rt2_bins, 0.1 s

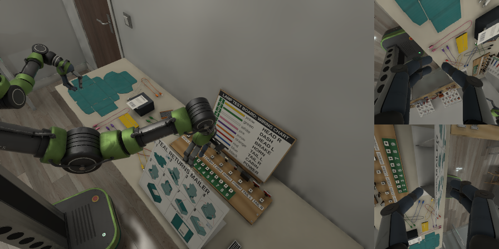R 684 -337 336, -30 -11 -95, -89 -33 32, 53, tips 0 -35 145, 12 34 147, -12 34 147. L 341 438 224, 17 -45 -88, 91 -28 32, 18, tips 0 18 146, 12 -17 146, -12 -17 146. Base. Camera 456 -694 1023, 30 57 -76, 89 -45 1

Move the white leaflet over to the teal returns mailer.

0 127 128 127 128 128 127 149 128 128 128 128 128 128 128 128 128 128 128 128 128 128 128 217 128 128 128 128 128 128 128 128 128 128 128 128
